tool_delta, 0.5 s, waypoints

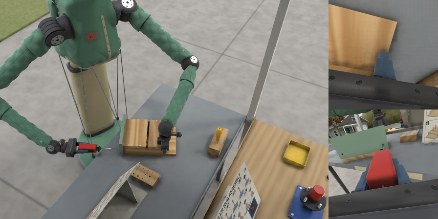R -439 1566 1219, 100 2 -1, -1 0 -100, 42. L 31 1575 1212, 0 100 0, -2 0 -100, 0. Base. Camera 1612, 1 71 71, 100 -2 0

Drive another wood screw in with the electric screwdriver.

R501500513500500500490 L499500500500500500500 B500500500
